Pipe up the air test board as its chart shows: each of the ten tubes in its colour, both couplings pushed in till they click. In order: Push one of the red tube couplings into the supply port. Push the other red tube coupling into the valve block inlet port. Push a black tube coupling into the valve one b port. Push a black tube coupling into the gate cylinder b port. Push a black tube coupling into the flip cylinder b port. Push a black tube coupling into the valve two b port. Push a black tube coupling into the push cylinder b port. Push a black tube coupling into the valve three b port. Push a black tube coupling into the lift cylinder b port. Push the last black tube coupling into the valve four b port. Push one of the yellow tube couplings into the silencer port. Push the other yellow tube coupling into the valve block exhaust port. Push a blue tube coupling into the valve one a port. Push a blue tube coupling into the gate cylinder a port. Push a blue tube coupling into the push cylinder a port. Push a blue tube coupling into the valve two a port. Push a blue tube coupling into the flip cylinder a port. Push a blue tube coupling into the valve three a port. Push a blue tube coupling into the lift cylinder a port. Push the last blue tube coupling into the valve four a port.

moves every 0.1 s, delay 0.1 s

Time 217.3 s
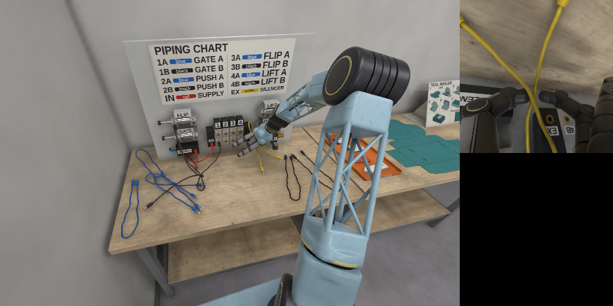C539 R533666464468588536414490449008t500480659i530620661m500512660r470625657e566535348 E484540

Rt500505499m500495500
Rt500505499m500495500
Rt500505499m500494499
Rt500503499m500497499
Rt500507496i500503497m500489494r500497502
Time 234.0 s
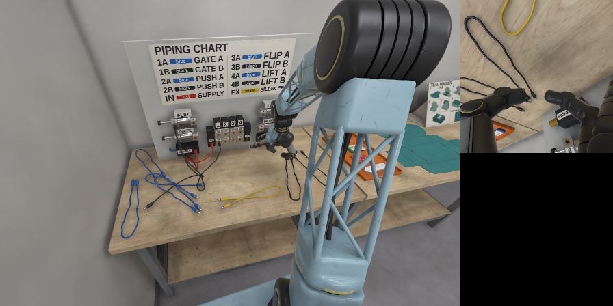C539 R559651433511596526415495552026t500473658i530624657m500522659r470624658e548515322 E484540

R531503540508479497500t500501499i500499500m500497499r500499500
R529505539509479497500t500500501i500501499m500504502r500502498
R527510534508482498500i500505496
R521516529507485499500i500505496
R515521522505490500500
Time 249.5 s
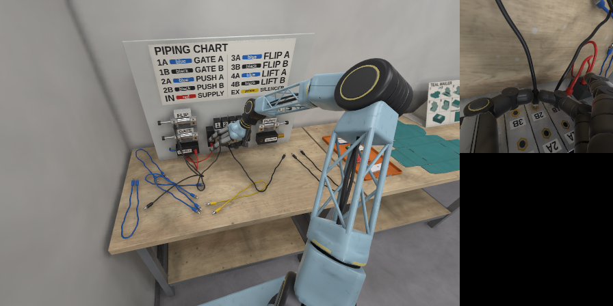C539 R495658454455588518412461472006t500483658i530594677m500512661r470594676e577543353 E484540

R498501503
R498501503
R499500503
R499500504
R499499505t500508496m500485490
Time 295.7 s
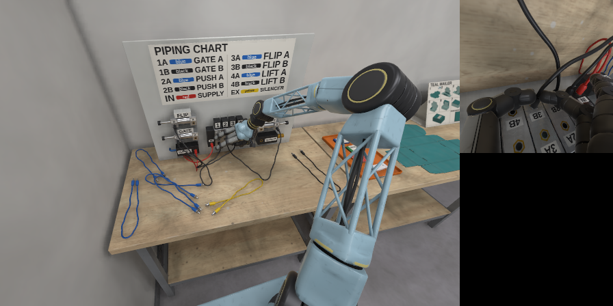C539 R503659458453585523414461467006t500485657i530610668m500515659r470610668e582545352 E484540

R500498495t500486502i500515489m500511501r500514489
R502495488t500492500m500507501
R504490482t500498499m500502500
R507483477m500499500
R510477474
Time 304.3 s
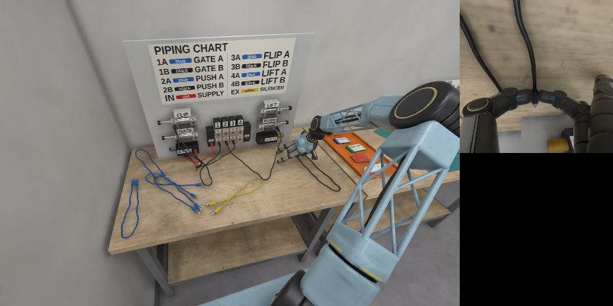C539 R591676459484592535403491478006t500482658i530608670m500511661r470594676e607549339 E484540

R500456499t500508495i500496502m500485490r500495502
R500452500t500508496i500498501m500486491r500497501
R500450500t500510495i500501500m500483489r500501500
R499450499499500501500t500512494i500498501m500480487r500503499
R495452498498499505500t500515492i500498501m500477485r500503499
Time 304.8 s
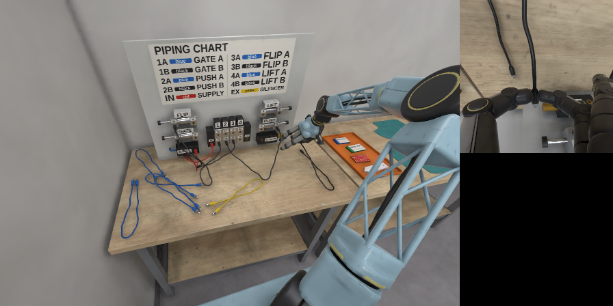C539 R591650459484592535403491478006t500482658i530607671m500511661r470592678e602538330 E484540

R489454496497498510500t500517491i500501499m500475483
R482458492494497517500t500518489m500472480
R474461489492495524500
R470468489490494528500
R469473491489493529500
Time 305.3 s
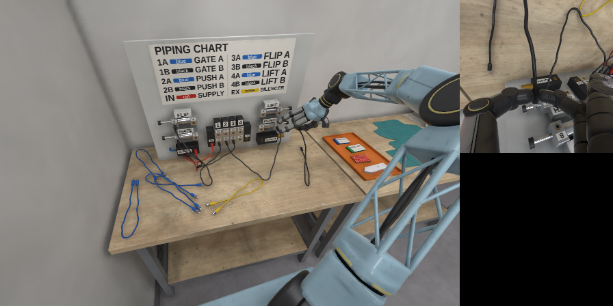C539 R580628454453585522413458476005t500483658i530603674m500512661r470594677e610542326 E484540

R471481498490494525500
R476491508492495520500
R482500518496497513500
R488507525498499506500
R492509523
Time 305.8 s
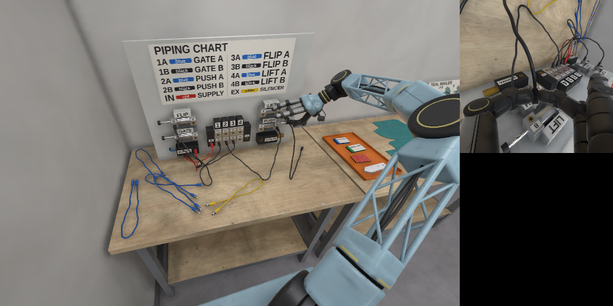C539 R568623459429570509431432476005t500483658i530603673m500512661r470594677e616558339 E484540

R494507519
R497503512t500517490m500473482
R498502507t500513492i500503498m500478486r500497501
R499501503t500510495i500502499m500483490r500495502
Rt500509495i500503498m500485491r500497501
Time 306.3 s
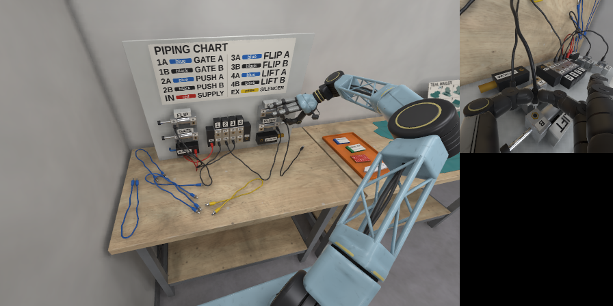C539 R566625466428569509431432476005t500483658i530602674m500512661r470592677e614562345 E484540

Ri500504497r500501500
Ri500504497r500503499
hold
R500499501499501502500
R500497503497502504500
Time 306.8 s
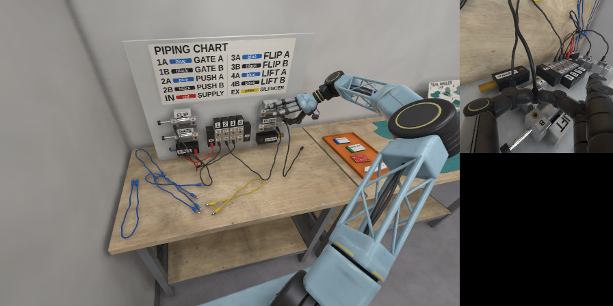C539 R566625466428569509432431477005t500482658i530601674m500512661r470593677e614563345 E484540

R500497505496503506500
R499496505496504508500
R499496505497504507500
R500497504498504506500
R498498504499502504500
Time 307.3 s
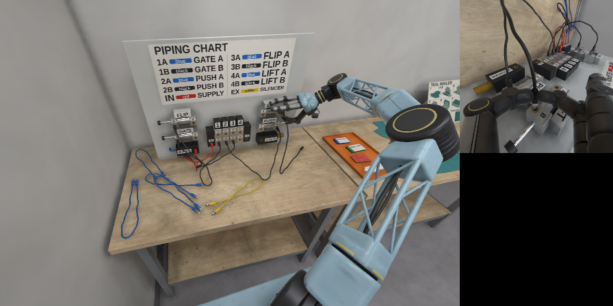C539 R566622468421560510439422486005t500482658i530601674m500512661r470593677e616567347 E484540

R498500503
hold
R499500501
hold
hold
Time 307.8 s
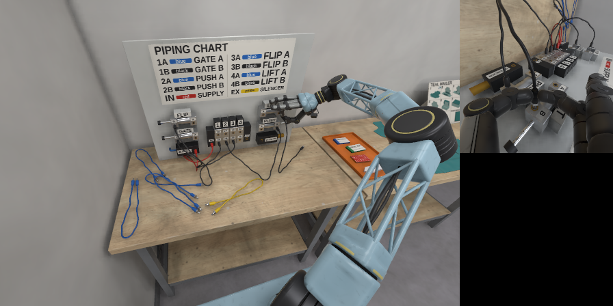C539 R565623470420559510440421487005t500482658i530601674m500512661r470593677e616568348 E484540

hold
hold
hold
hold
R498500500499501500500
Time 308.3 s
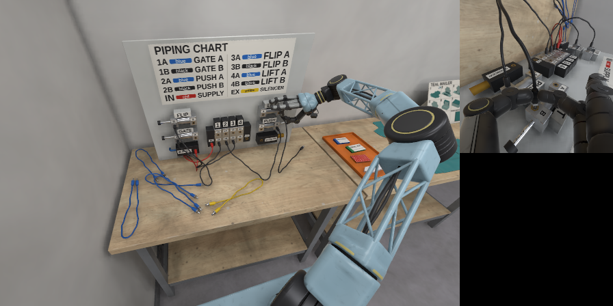C539 R565623470420559510440421487005t500482658i530601674m500512661r470593677e616568348 E484540

R497501501
R497501501
R498501502
R499501502
R498500503
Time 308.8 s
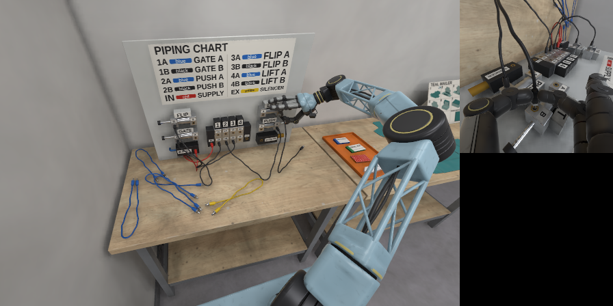C539 R564623470420559510440421488005t500482658i530601674m500512661r470593677e616569348 E484540

R500498504
R502497505
R502498504t500510494i500507496m500484490r500501499
R501499503t500512493m500481488
Rt500513492m500479486
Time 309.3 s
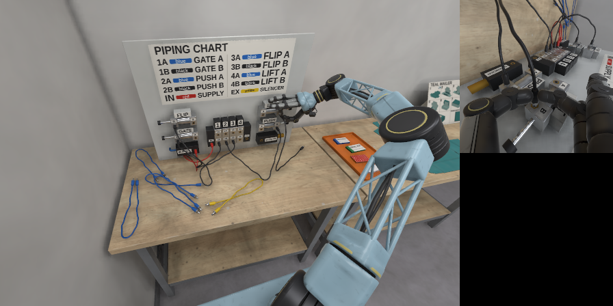C539 R564623472420559510440421488006t500482658i530604673m500512661r470594677e615570350 E484540

Rt500515491m500476484
Rt500517490m500474482
Rt500518488m500472479
hold
hold
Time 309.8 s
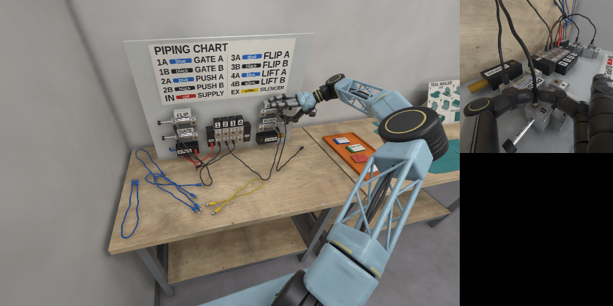C539 R564623472420559510440421488005t500483658i530607671m500512661r470594676e615570350 E484540

hold
R501499503498497499500
R500499505496495498500
R499500507496496499500
R499499507
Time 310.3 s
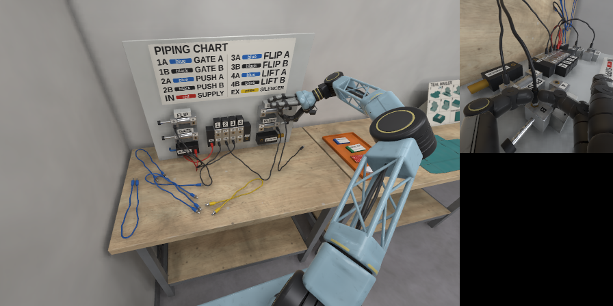C539 R564622473421561504440421488005t500483658i530607671m500512661r470594676e611573356 E484540

R499500508
R498500507
R499500506
hold
hold
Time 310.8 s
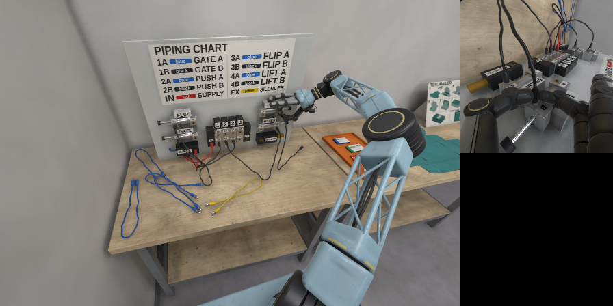C539 R564622475420561503440421488005t500483658i530607671m500512661r470594676e610575358 E484540

hold
hold
R499500504t500514491i500501499m500478485
R499500503t500505498i500501500m500492496
R499500502t500499500m500500501
R500500500i500501499m500501500
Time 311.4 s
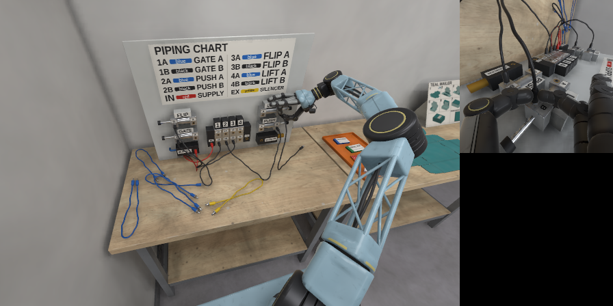C539 R564622474420561503440421488006t500482659i530606672m500512661r470594676e610574357 E484540

R500500496t500499500
R500499492t500498500i500499501m500501500
R502494486t500496500i500498502m500503500
R505489481t500493500i500506496m500508499r500510495
R508484476501501498500t500490499i500510493m500510499r500517491
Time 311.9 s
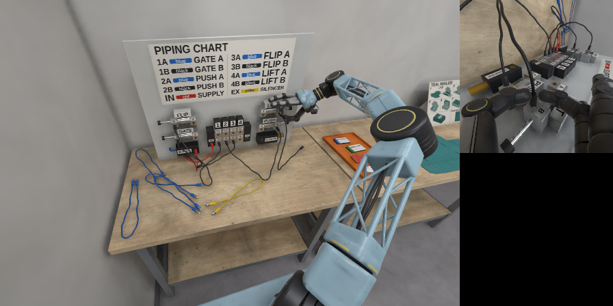C539 R565620469420560503440421488014t500478659i530606672m500516661r470596676e613569351 E484540

R513482473502502496500t500493499i500513490r500517491
R521484476503506490500t500498499i500512490r500516490
R530491483505510483500t500502500i500509492r500514490e497457460
R536499493506513476500m500501499r500512491e490457463
R540507501507515472500i500509492
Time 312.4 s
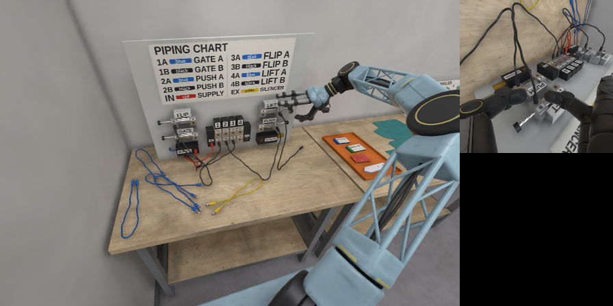C539 R579615459439577519421439493026t500474658i530618663m500523661r470621660e613549332 E484540

R543512505507516469500i500508493
R544515506507516467500i500505496r500501499
R539520506506514470500i500505496
R530528506504510475500i500501499
R520539505502507483500r500502498
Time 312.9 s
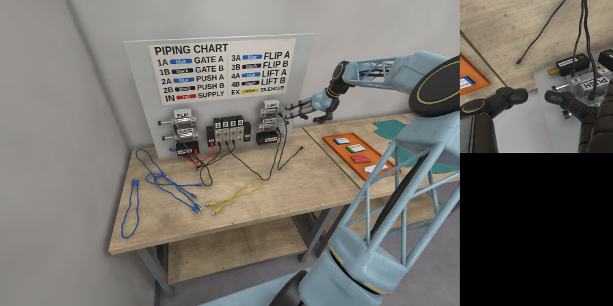C539 R601626463492592537402486512026t500474658i530624657m500524660r470623659e596532326 E484540

R510548503501504490500i500501499
R504553501
R500555501
R499552501r500503497
R498545502
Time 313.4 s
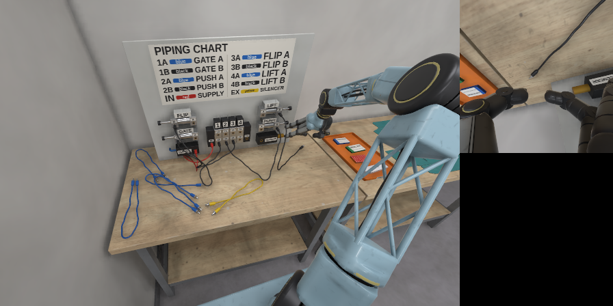C539 R604653464501592538401495515026t500474658i530623658m500524660r470623659e595537334 E484540

R498533500
R499520500
R500509500
R500503500
hold
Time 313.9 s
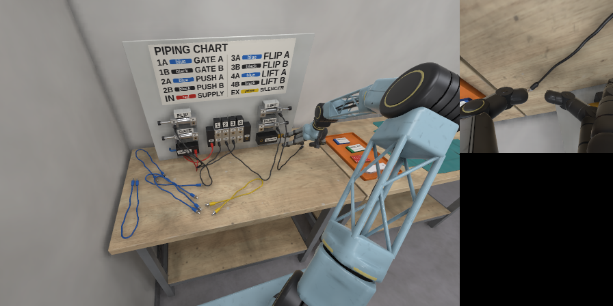C539 R604664464501592538401495515026t500474658i530623658m500524660r470622659e596541338 E484540

hold
R499500500
hold
hold
R502500501499493501500t500497500m500503500
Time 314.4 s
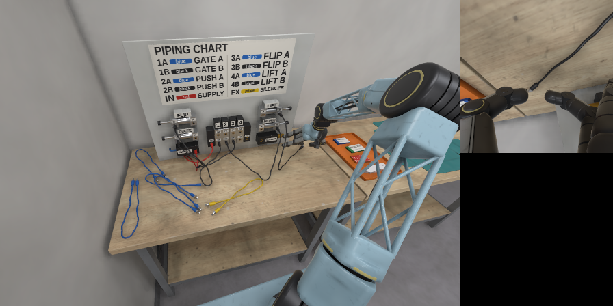C539 R604664464501592538401495515026t500474658i530623658m500524660r470622659e596541338 E484540

R504500502499484502500t500493500m500506500
R508500504499476503500t500490500m500509500
R508499505498470504500t500489504m500511504
R507499507497467505500t500489508m500512509
R504501510497466505500
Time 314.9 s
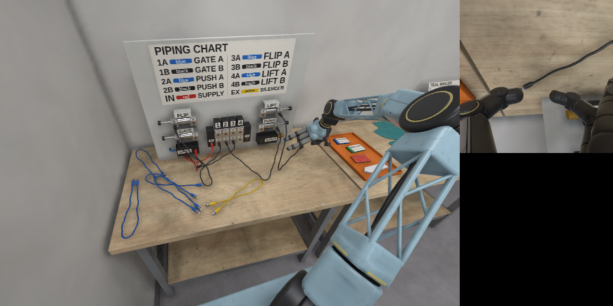C539 R606663466480593530405490470050t500463661i530623658m500536664r470622659e616557338 E484540

R498504515497467505500
R486508523496471505500
R478513527496476505500
R476517525496481504500
R482519518497487502500
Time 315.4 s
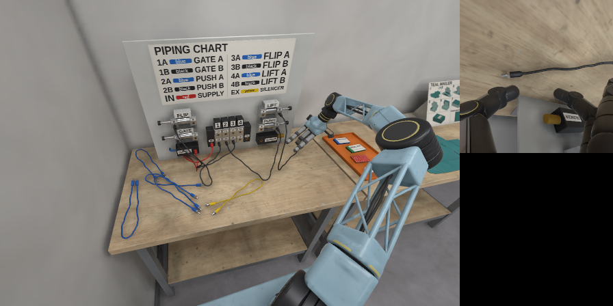C539 R599668477462592509433479429060t500458667i530623658m500541669r470622659e616584357 E484540

R490520510499493501500t500499499
R498520501t500499500
R506515494500500500500e508507496
R512509489e513503490
R516504485
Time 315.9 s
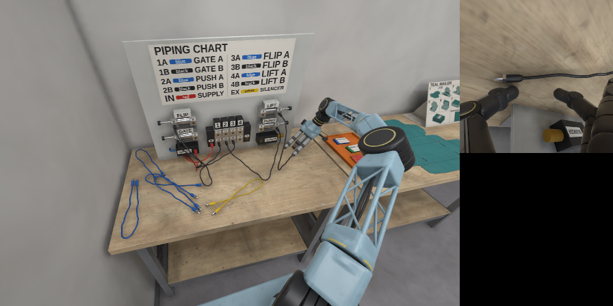C539 R599677477460592505438477425060t500457667i530623658m500541669r470622659e617591360 E484540

R519500482
R518499481
R518499480
R517499480
R514495482
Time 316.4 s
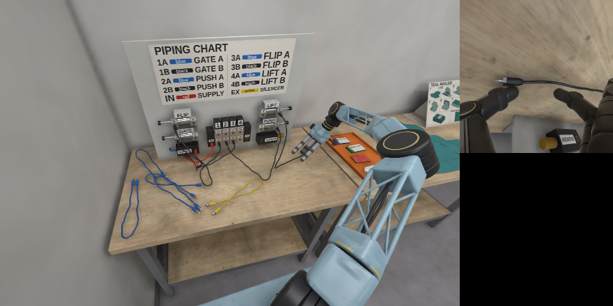C539 R609677466460592506438478425060t500457667i530623658m500541669r470622659e625587350 E484540

R509486487
R506480492
R502481497
R500487500
R499494500
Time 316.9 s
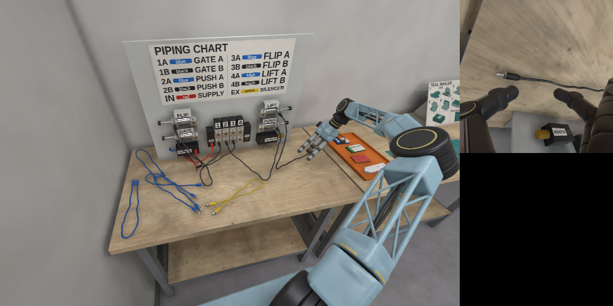C539 R612669463461592506438478425060t500457667i530623658m500541669r470622659e626581346 E484540

hold
hold
hold
hold
hold
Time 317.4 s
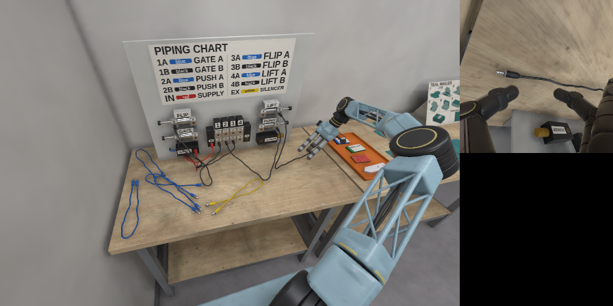C539 R612668463460592505438478425060t500457667i530623658m500541669r470622659e626581346 E484540

hold
hold
R500494500
R500488500
R501478499500501500500
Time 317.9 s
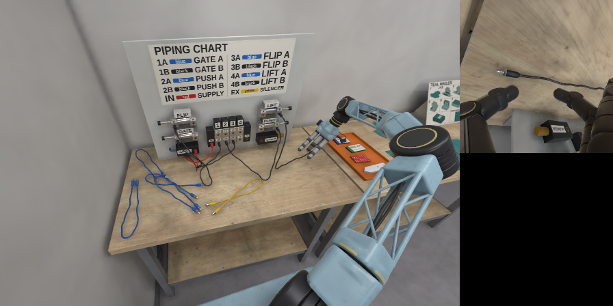C539 R612666463460592505438478425060t500457667i530623658m500541669r470622659e625580346 E484540

R502470498499503499500t500502497m500498497r500502498
R504461493498510496500t500506492m500494492
R507457489497517494500t500509492m500491492
R512457483494526492500t500510493m500490494r500503497
R515463482492534491500m500490498e481454478
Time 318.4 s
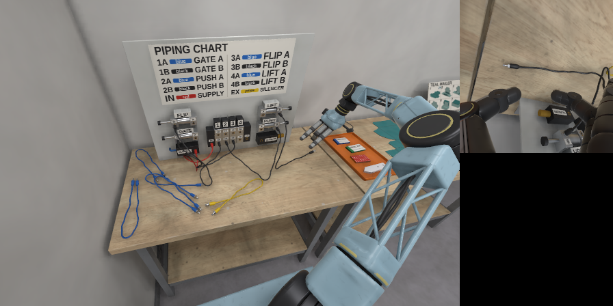C539 R616646458470595510419480445044t500465659i530623658m500532661r470621660e620562338 E484540

R515471486493539493500t500505499m500494499e479459481
R515480491495541494500t500503501m500495500e476466487
R514491498497541495500t500504501m500497500
R511500504498541496500t500505501m500497500
R510508510499540496500t500506499i500500499m500496498r500503497
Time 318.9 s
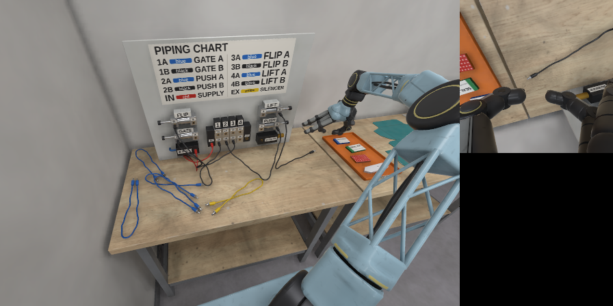C539 R624637455490598516403487520029t500472658i530623658m500524660r470621660e608545333 E484540

R508515516500538495500t500501500i500501499m500499500r500504496
R506523522500536495500m500498500
R504533527500534495500t500503498i500501499m500492497r500502499
R502540528499529496500t500499500i500503497m500500501r500504496
R500540523499520497500t500500501i500504496m500502501r500505496
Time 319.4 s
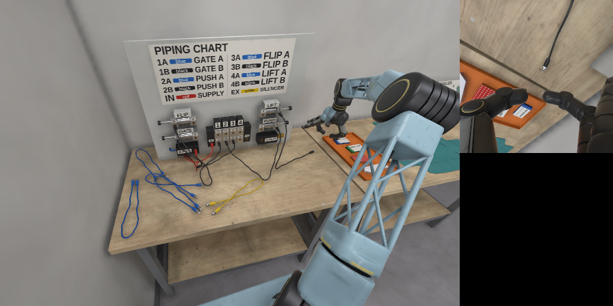C539 R627651467508599515435493576020t500475657i530620661m500518658r470621660e596550348 E484540

R500534516500511497500m500505502r500503497
R500525508501505498500t500500501e500513512
R499515504
R500507501
hold
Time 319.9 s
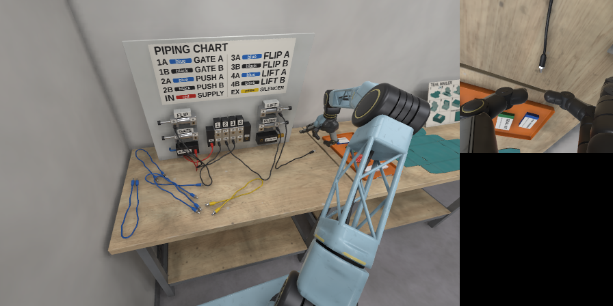C539 R627663471511598514444495583025t500474658i530621660m500523660r470624657e595557355 E484540

hold
hold
R495504498501501499500
R490509495502503499500
R484515492504505498500
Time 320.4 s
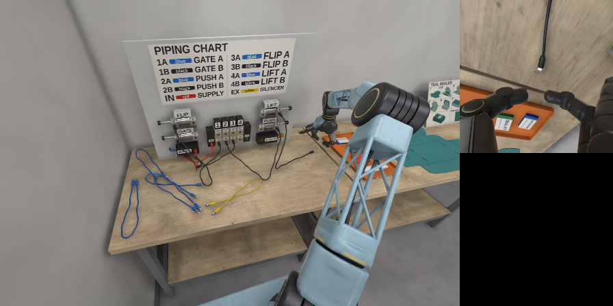C539 R625665471513598516445494584025t500474658i530621660m500523660r470624657e594555355 E484540

R481519491505506497500
R481517492504505497500
R487511494503504498500
R494506497
hold
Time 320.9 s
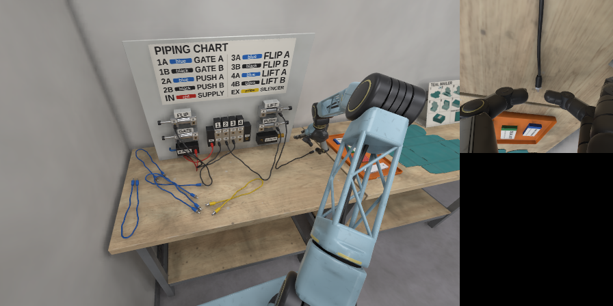C539 R618673467518596521453490587025t500474658i530621660m500523660r470624657e587549354 E484540

hold
hold
R499505501502501495500
R498512502504502491500
R496517504506502488500
